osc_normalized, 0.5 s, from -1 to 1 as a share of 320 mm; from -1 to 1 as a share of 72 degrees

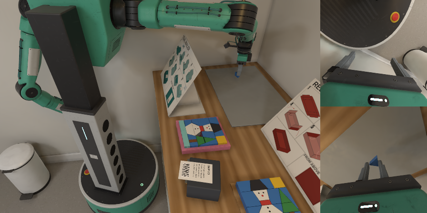R 335 -717 959, 0 0 -100, 100 -7 0, 28. L 84 242 468, -1 0 -100, -64 76 0, 110. Base. Camera -789 -597 1593, 74 23 -63, 27 -96 -5

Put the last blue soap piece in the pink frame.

[-0.025, 0.012, -0.039, -0.001, 0.005, -0.011, 0.61, 0.000, 0.000, 0.000, 0.000, 0.000, 0.000, -1.00, 0.000, 0.000, 0.000]
